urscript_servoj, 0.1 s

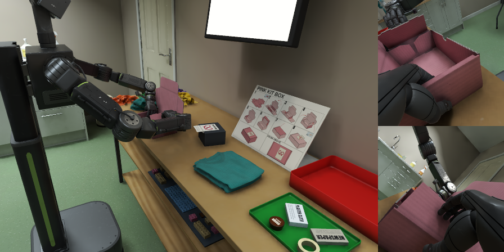R joints 39 39 -47 69 133 -70 -95, 518 -136 848, 2 65 -76, 2 76 65, 51, tips 13 7 105, 18 71 105, 3 72 105, -11 72 102, -22 71 93. L joints 64 28 -86 56 121 -73 -70, 505 114 781, -34 -3 -94, 3 100 -4, 2, tips 16 -33 102, 18 -48 105, 1 -47 104, -10 -47 102, -23 -46 92. Torso joints 704. Base. Camera -6 -1306 1379, 45 80 -40, 87 -49 0
servoj([0.6829, 0.6809, -0.8142, 1.1987, 2.3173, -1.2143, -1.6500]) # right
rq_move(92) # right
set_thumb([0.013, 0.007, 0.105]) # right
set_index([0.018, 0.071, 0.105]) # right
set_middle([0.003, 0.072, 0.105]) # right
set_ring([-0.011, 0.072, 0.102]) # right
set_little([-0.022, 0.071, 0.093]) # right
servoj([1.1213, 0.4847, -1.4972, 0.9777, 2.1153, -1.2723, -1.2293]) # left
rq_move(248) # left
set_thumb([0.016, -0.033, 0.102]) # left
set_index([0.018, -0.048, 0.105]) # left
set_middle([0.001, -0.047, 0.104]) # left
set_ring([-0.010, -0.047, 0.102]) # left
set_little([-0.023, -0.046, 0.092]) # left
set_torso([0.704])
set_base([0.000, 0.000, 0.0000])

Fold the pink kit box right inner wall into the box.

servoj([0.6817, 0.6474, -0.8077, 1.1659, 2.3313, -1.2341, -1.6729]) # right
set_thumb([0.013, 0.007, 0.104]) # right
set_index([0.018, 0.072, 0.105]) # right
set_middle([0.003, 0.071, 0.105]) # right
set_little([-0.023, 0.074, 0.092]) # right
servoj([1.1162, 0.4787, -1.5005, 0.9643, 2.1146, -1.2726, -1.2284]) # left
rq_move(253) # left
set_thumb([0.019, -0.069, 0.077]) # left
set_index([0.016, -0.025, 0.092]) # left
set_middle([0.004, -0.037, 0.098]) # left
set_ring([-0.010, -0.042, 0.100]) # left
set_little([-0.022, -0.045, 0.091]) # left
set_base([0.000, 0.000, 0.0004])
